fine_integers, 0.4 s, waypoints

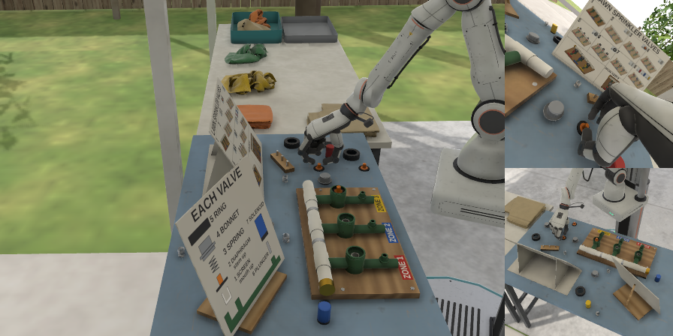R 561 14 866, 6 3 -100, 92 39 6, 10, tips 24 44 155, 25 89 157, 9 62 106, -14 57 94, -30 55 85. Base. Camera 192 1454 1723, 34 -79 -51, -92 -38 -1
56106,1363,86603,17141,25940,846,1034,2421,4389,15458,2466,8918,15669,886,6189,10556,-1429,5704,9379,-3021,5524,8470,0,0,0

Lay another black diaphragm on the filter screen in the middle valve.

56111,1282,86398,17132,25924,847,549,2421,4989,15458,2566,8418,15669,876,6189,10567,-1433,5701,9376,-3033,5532,8411,-1,0,0
